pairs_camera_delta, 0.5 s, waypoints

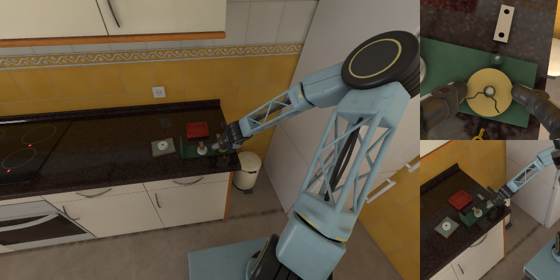R 76 38 1005, -17 26 95, 95 -23 23, 51, tips 0 -39 176, 30 102 173, 0 35 178, -30 102 173. Camera 763, 0 -72 -70

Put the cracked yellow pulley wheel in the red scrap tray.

position x=+0 y=-19 z=-19 rotation rx=+0.1 ry=+0.1 rz=-0.1 grip=-14 thumb thumb_x=+0 thumb_y=+10 thumb_z=-2 index index_x=+0 index_y=-5 index_z=+2 middle middle_x=+0 middle_y=-15 middle_z=-4 ring ring_x=+0 ring_y=-8 ring_z=+3
